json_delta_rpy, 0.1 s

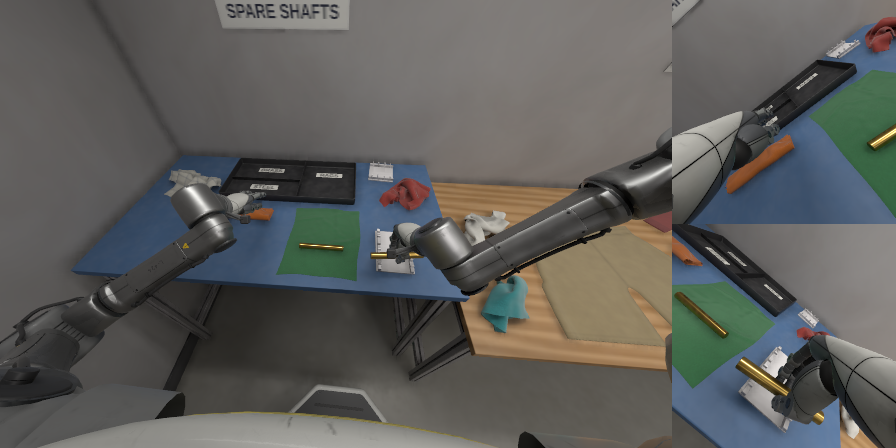R 510 -136 92, 0 0 -100, 99 12 0, 13, tips 16 35 134, 25 64 135, 7 64 136, -11 64 131. L 571 305 113, 9 0 -100, -100 1 -9, 38, tips 30 -104 102, 29 -155 105, 5 -162 115, -19 -156 105. Base. Head 5 48. Camera 134 7 629, 66 6 -75, 9 -100 0

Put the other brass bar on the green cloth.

{"right": {"position": {"x": 0.7, "y": 8.1, "z": -1.2}, "rotation": {"roll": 0.0, "pitch": 0.0, "yaw": -0.2}, "grip": 0.00}}
